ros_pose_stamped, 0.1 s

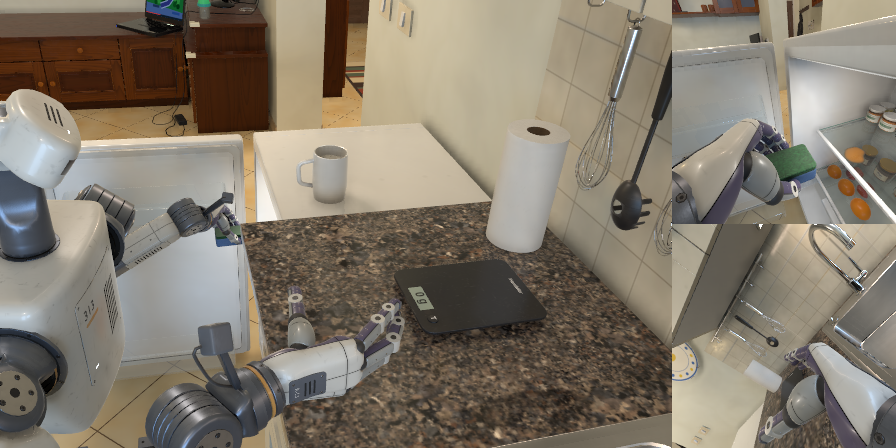R 488 -184 1114, 23 97 5, 97 -23 0, 96, tips 15 -12 123, 21 106 124, 4 106 125, -13 107 122, -28 104 102. L 256 641 680, 51 26 -82, 21 -96 -17, 46, tips 15 -15 125, 21 -76 125, 4 -76 125, -12 -76 122, -27 -81 109. Base. Camera 442 -740 1565, 5 85 -53, 100 -3 5
right_pose: {position: {x: 0.4882, y: -0.1838, z: 1.1135}, orientation: {x: -0.542, y: -0.428, z: -0.566, w: 0.449}}
right_gripper: {position: 0.0960}
right_thumb: {thumb_x: 0.0149, thumb_y: -0.0120, thumb_z: 0.1231}
right_index: {index_x: 0.0211, index_y: 0.1057, index_z: 0.1242}
right_middle: {middle_x: 0.0039, middle_y: 0.1063, middle_z: 0.1253}
right_ring: {ring_x: -0.0126, ring_y: 0.1067, ring_z: 0.1216}
right_little: {little_x: -0.0281, little_y: 0.1044, little_z: 0.1022}
left_pose: {position: {x: 0.2556, y: 0.6406, z: 0.6797}, orientation: {x: -0.951, y: -0.076, z: -0.277, w: 0.114}}
left_gripper: {position: 0.0461}
left_thumb: {thumb_x: 0.0148, thumb_y: -0.0151, thumb_z: 0.1246}
left_index: {index_x: 0.0210, index_y: -0.0763, index_z: 0.1254}
left_middle: {middle_x: 0.0040, middle_y: -0.0760, middle_z: 0.1248}
left_ring: {ring_x: -0.0125, ring_y: -0.0761, ring_z: 0.1220}
left_little: {little_x: -0.0272, little_y: -0.0815, little_z: 0.1091}
base: {forward: 0.0000, left: 0.0000, turn_left: 0.000}

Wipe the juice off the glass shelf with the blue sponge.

right_pose: {position: {x: 0.4882, y: -0.1840, z: 1.1135}, orientation: {x: -0.542, y: -0.428, z: -0.566, w: 0.449}}
left_pose: {position: {x: 0.2556, y: 0.6405, z: 0.6752}, orientation: {x: -0.951, y: -0.076, z: -0.277, w: 0.113}}
left_gripper: {position: 0.0311}
left_thumb: {thumb_x: 0.0158, thumb_y: -0.0188, thumb_z: 0.1242}
left_index: {index_x: 0.0208, index_y: -0.0733, index_z: 0.1251}
left_middle: {middle_x: 0.0041, middle_y: -0.0759, middle_z: 0.1248}
left_ring: {ring_x: -0.0125, ring_y: -0.0751, ring_z: 0.1220}
left_little: {little_x: -0.0272, little_y: -0.0813, little_z: 0.1091}
base: {forward: 0.0000, left: 0.0002, turn_left: 0.000}
